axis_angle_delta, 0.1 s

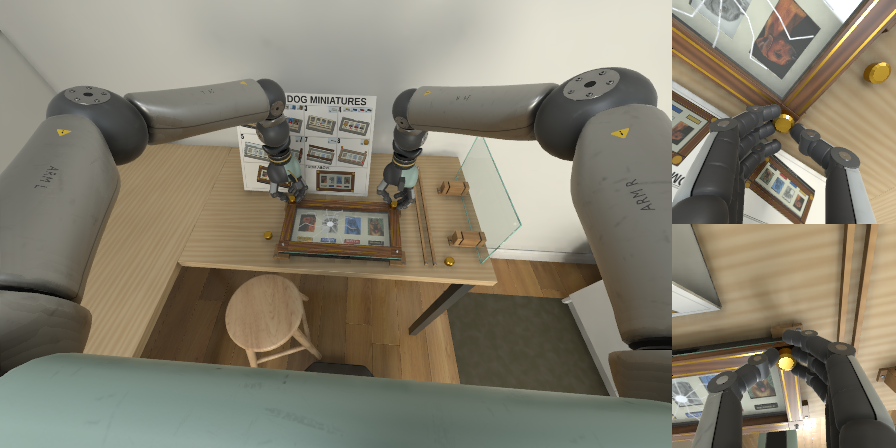R 647 -136 54, -1 -2 -100, -6 -100 2, 13, tips 0 -15 143, 23 8 144, 0 16 147, -23 14 146. L 642 184 56, 1 -2 -100, -56 83 -3, 16, tips 0 16 145, 23 -13 146, 0 -17 147, -23 -9 144. Base. Head 4 54. Camera 130 6 644, 58 4 -82, 7 -100 0

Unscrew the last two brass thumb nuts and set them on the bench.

right position: -0.2 0.5 0.0; rotation: 0.02 -0.02 1.00 28.1; gripper: 0.0; thumb: 0.0 1.1 -0.4; index: 0.0 0.0 0.0; middle: 0.0 -1.0 -0.3; ring: 0.0 -0.7 -0.2
left position: -0.3 0.1 0.0; rotation: -0.01 0.00 1.00 26.7; gripper: 0.1; thumb: 0.0 -0.7 -0.3; index: 0.0 0.4 -0.1; middle: 0.0 0.8 -0.3; ring: 0.0 -0.1 0.1
base: 0.0 0.0 0.0
head: -0.1 -0.1
